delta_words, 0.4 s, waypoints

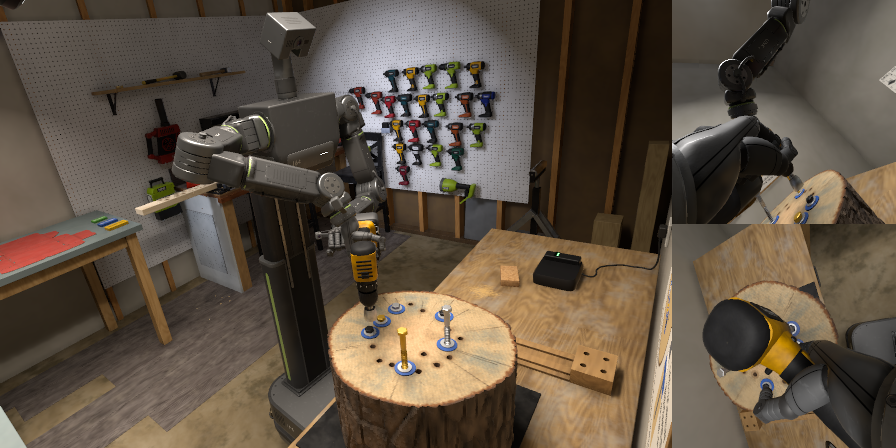R 53 438 837, 89 37 -27, -42 89 -16, 29, tips 28 19 94, 18 83 100, 5 38 76, -8 29 70, -25 43 67. L -63 497 962, -5 57 -82, 4 82 57, 0, tips 29 -55 86, 17 -35 54, 5 -34 54, -8 -32 49, -19 -32 45. Base. Camera 1566, -5 38 92, 99 12 0

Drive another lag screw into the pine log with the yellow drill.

R right 61 up 73 near 24 tipaway 1 tipleft 1 close 15t497550477i500490502m500495488r499504470l507492471 L right 58 up 70 near 24 tipaway 0t500500500i500500500m500500500r500500500l500500500 B500500500
